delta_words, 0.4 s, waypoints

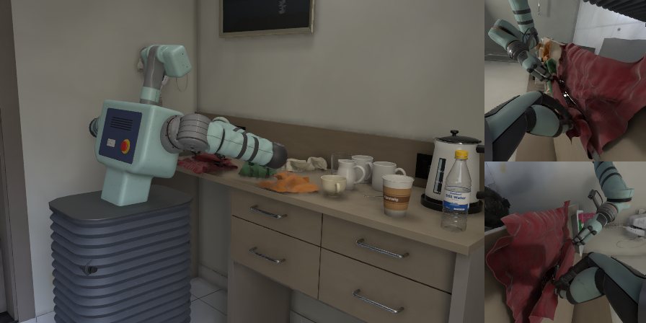R -81 369 1911, 42 80 44, -64 -8 76, 0, tips 14 36 104, 18 42 106, 4 36 104. L -208 374 2044, 43 80 42, -74 5 67, 0, tips 14 -42 103, 18 -54 104, 3 -48 105. Base. Camera 1259, 0 20 98, 100 -2 0

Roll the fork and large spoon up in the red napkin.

R left 8 down 18 near 7 tipaway 2 tipright 2t501524487i498481490m501493496 L left 8 down 17 near 6 tipaway 2 tipright 2 open 1t500492496i500503499m500506497 B500500500
